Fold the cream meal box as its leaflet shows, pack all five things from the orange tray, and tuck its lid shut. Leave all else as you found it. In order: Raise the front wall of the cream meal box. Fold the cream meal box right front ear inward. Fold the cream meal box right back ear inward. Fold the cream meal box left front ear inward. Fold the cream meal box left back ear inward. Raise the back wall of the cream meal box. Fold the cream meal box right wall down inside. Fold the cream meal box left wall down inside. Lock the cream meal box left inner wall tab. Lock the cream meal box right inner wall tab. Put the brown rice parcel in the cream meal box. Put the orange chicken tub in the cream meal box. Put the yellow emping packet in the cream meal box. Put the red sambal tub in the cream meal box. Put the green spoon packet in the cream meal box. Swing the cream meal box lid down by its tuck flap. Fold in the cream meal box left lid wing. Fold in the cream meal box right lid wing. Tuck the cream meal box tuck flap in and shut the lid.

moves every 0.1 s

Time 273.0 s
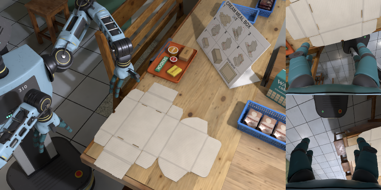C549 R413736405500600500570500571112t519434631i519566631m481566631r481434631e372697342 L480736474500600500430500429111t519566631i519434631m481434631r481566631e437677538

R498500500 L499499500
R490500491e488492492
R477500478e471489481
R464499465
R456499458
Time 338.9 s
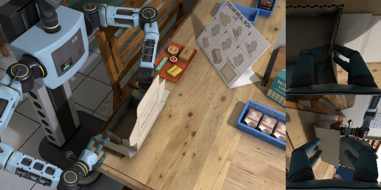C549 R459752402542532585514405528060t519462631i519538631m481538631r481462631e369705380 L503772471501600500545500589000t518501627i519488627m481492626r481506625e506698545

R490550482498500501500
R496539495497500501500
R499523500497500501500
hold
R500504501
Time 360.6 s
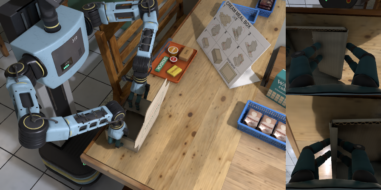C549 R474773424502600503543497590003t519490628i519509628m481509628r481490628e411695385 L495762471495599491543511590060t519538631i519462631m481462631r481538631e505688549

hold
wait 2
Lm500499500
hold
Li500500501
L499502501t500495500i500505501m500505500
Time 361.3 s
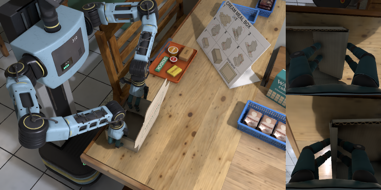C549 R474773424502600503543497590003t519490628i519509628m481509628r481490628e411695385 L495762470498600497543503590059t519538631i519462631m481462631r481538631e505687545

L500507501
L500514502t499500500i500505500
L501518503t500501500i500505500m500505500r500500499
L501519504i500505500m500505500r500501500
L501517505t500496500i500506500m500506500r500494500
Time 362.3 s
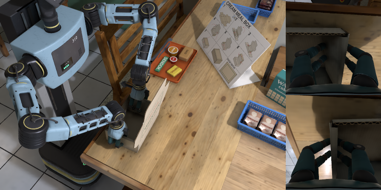C549 R474773424502600503543497590003t519490628i519509628m481509628r481490628e411695385 L496771473498600497543503590036t518528630i519475630m481475630r481527630e506691546

L502501505t500494500i500508499m500508499r500492499
L502500505t500494499i500509498m500509498r500491498
L502500505t500493499i500511498m500511498r500490498
L501501505t500493498i500511497m500512497r500489497
L501503504t500493499i500512497m500512497r500489498
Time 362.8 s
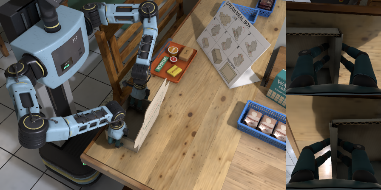C549 R474773424502600503543497590003t519490628i519509628m481509628r481490628e411695385 L496772474498600497543503590019t518519629i519484629m481484629r481519629e506691548

L501505504t500492499i500511497m500511497r500488497
L501507504t500493498i500511496m500511496r500487496
L501509504t500493498i500513495m500513495r500487495
Lt500493497i500515494m500515494r500487495
Lt500493498i500516494m500516494r500486495
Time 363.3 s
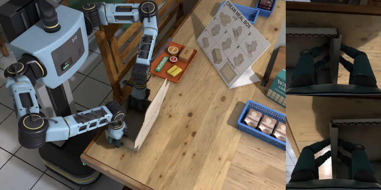C549 R474773424502600503543497590003t518490628i519509628m481509628r481491628e411695385 L497772475498600497543504590014t518516629i519486629m481486629r481516629e506692549

L501508503t500492497i500516493m500516493r500485494
Lt500491497i500517493m500517493r500484494
Li500518492m500518492r500483493
Lt500491497r500483493
Lt500490496i500515493m500516493r500482492
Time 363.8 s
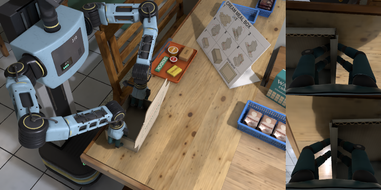C549 R474773424502600503543497590003t519490628i519509628m481509628r481490628e411695385 L497773476498600497543503590004t518512628i519492627m481492627r481512627e506692549

Lt500489496i500517492m500517492r500481491
Li500518492r500480491
Lt500488495i500519490m500519490r500479490
Lt500487494i500520489m500520489r500478489
Li500521488m500521488r500477488
R500505501t500513494i499480489m499477487r499525484 L501505501
R505502501t500510495i499484492m499481490r499521487 L507502501t500489496i500518491m500518491r500481491
R513500501t500508496i499487494m499484492r499519489 L516499501500501500500t500491497i500515493m500515493r500483493e500499502
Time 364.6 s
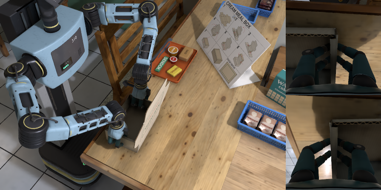C549 R475773424502600503543497590003t519490628i519509628m481509628r481490628e411695385 L498773476499600497543503590003t518512628i519492627m481492628r481511628e506692549

R524500502500501500500t500507497i499489495m499486493r499517491 L527499500t500493497i500513494m500513494r500486494e500500502
R533500502t500506498i499490496m499487494r499516492 L536500500500502500500t500493498i500512495m500512495r500487495
R538500502500502500500t500505498i499491497m499488495r499515493 L542500501500502500500t500494498i500511495m500512495r500488495
R541500503i499492497m499489495r499514493 L545500501500502500500m500511495r500489495
R541500503500502500500t500505498i499492497m499490495r499514493 L545500501500502500500t500495498i500510496r500489496e500504497
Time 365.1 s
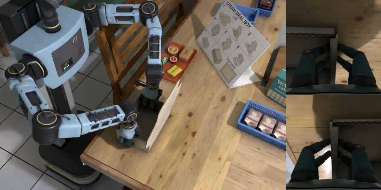C549 R488773424501600503545497589005t519489628i519510628m481510628r481490628e420696390 L512773476498600497545503589004t518512628i519491628m481491628r481512628e506693549

R540500503500502500500t500504499i499492497m499490496r499514494 L544500501500502500500m500510496r500490496e500504493
R535500502i499492497m499490496r499513494 L538500500500502499500i500509496
R528501502500502500500i499492497m499490496r499513494 L531501500500502499500m500509496
R518504501i499492497m499490496r499513494 L520504500
R510508501i499492497m499490496r499513494 L510508500
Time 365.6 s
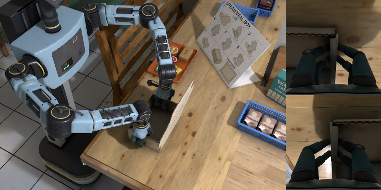C549 R500773425501600503548497588005t519489629i519510629m481510628r481490628e429699397 L525773476498600498547503588004t518512628i519491628m481491628r481512628e506694547

R504511501500500499500i499492497m499491496r499513494 L504511501
R502513500i499493497m499491496r499513494 L501513501
R502515500i499493497m499491496r499512494 L502515500
R502515500i500491496r500509497 L502515500
Rt500504498 L501514500
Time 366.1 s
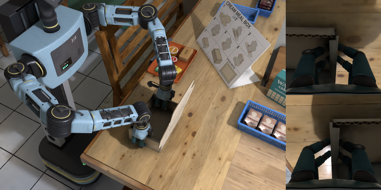C549 R500775425502600502548497588004t519489629i519510628m481510628r481489627e430700398 L526775476499600497547503588004t519512628i519491628m481491628r481511628e506696546

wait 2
L501509501
hold
Rr500511496 Lt500496499r500491497
Rt500503499i500494498m500494498r500508497 Lt500497499i500507497m500507497r500493498
Rt500501500i500498499m500498499r500503499 Lt500499500i500502499m500502499r500498499
Rt500499500i500501500m500501500r500499500 Lt500501500i500499500m500499500r500501500
Rt500497500i500503500m500503500r500497500 Lt500503500i500497500m500497500r500503500
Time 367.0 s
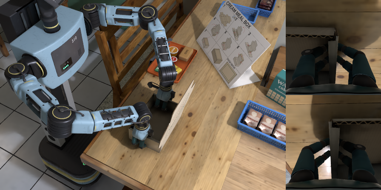C549 R500777425502600503548497588006t519488628i519511628m481510628r481488628e430701398 L526776476498600497547503588006t519512628i519490628m481489628r481512628e506696546

Rt500495500i500505500m500505500r500495500 Lt500505500i500496500m500496500r500505500
Rt500487502i500514502m500514502r500487502 Lt500512502i500486502m500486502r500513502
Ri500517502m500517502r500487502 Li500483502m500483502
Ri500517502m500517503r500490502 Lt500509502i500487502m500487502r500509502
Rt500496501i500513501m500513502 Li500494501m500493501r500505501
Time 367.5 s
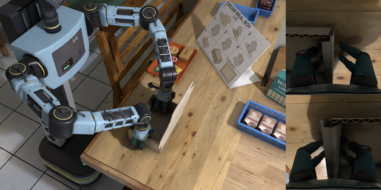C549 R501777425502600503548497588036t519475630i519527630m481527630r481475630e430701398 L526777476498600498547503588034t519524630i519474630m481474630r481524630e506696547

Ri500509502m500509502r500498501 Lm500499501r500503501
Ri500504502m500500501 Lm500499501
Ri500501501m500495500 Li500500501
R498499501i500496500m500493499 L498499500
R492494502498500501500i500495499m500493499e499492499 L496492501502501499500
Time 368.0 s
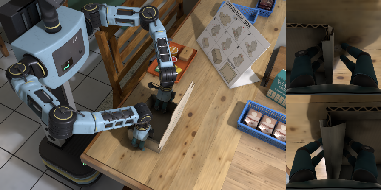C549 R501777425502600503547497588045t519474631i519535632m481532632r481473631e430701398 L526777476498600497547503588037t519526631i519473631m481473631r481526631e506696547

R487484503497501502500i500494499m500493499 L495483501503501498500
R487469504i500495499m500494499 L495468501
R491455503t500503499r500505499 L496456501
R495446501t500507499i500491499m500490498r500511498 L498448501e498476504
R497444499t500509498i500488497m500487497r500515496 L500446502m500501500
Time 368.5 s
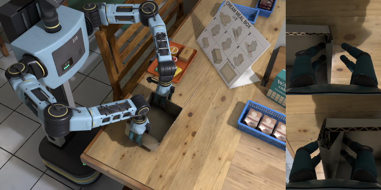C549 R497765426501600500548500588037t519476630i519529631m481525631r481475631e428694396 L525765476500600500548500588037t519526631i519473631m481472631r481526631e506690548

R493457490t500505499i500491498m500492498r500510498 L505458510
R489473482t500504500i500494499m500495499 L509474519
R489493482t500492502i500506502m500509502r500489502e489494492 L509493519
R493506488i500508502m500511502r500488502e495499496 L506506513
R496514494i500508502m500510501r500490502e500505499 L503515507i500504499
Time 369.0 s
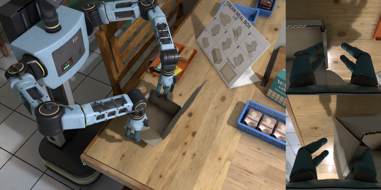C549 R495755421500600500548500588035t519476631i519527631m481527631r481476630e424689393 L527755481500600499548501588043t519526631i519467632m481469632r481526631e505686553

R498517497i500504501e502509500 L501519504i500507498
R498517498m500501500e501507500 L500518503501500500500i500508498m500505499
R498513498i500498500m500498500e501506500 L500514501i500508498m500506499
R498509499i500496500m500497500 L500510502i500507499m500506499
R499505500i500495500m500496500 Li500507499m500506499
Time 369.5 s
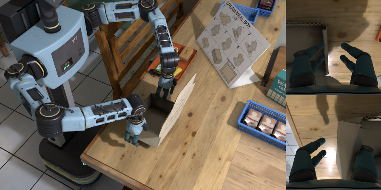C549 R494761420500600500548500588044t519473631i519533632m481533632r481472631e424691393 L527759481500600499548501588039t519526631i519471631m481470631r481526631e505688553

Ri500493499m500494500 Li500507499m500507499
Ri500491499m500493499 L501504503
Ri500490498m500491499 Li500508499m500508499
Ri500489498m500491499
R499501498i500488498m500490499 Li500509499m500509499
R498504497499500500500i500488498m500489498 L500503501i500509500
R497509496i500487498m500488498 L499503500m500510499
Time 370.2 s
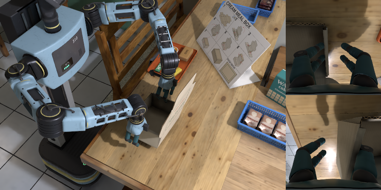C549 R494761421500600500548500588043t519473631i519532632m481532632r481472631e424692393 L528760481500600499548501588039t519526631i519471631m481471631r481526631e506689553

R496514495i500486497m500488498 L498503499i500510500
R496518494i500486497m500487498 L498503498m500510499
R496521493i500485497 L498503497
R496523493i500485497m500487497 L497504497
R496522493m500487497 L498504497i500510498m500510498
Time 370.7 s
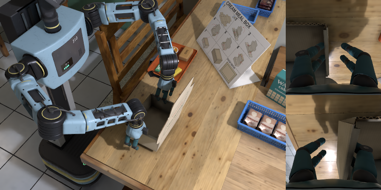C549 R494768420500600500548500588041t519473631i519530632m481530632r481472631e424695393 L526760479499600499548501588038t519526631i519472632m481471632r481526631e506689551

R497519495i500485496m500487497 L498503498m500511498
R499513499i500484496m500487497 L497499496
R501508504m500486497 L496495495
R502503508 L495488496m500511498
R502501510 L496482500i500509498e498488500
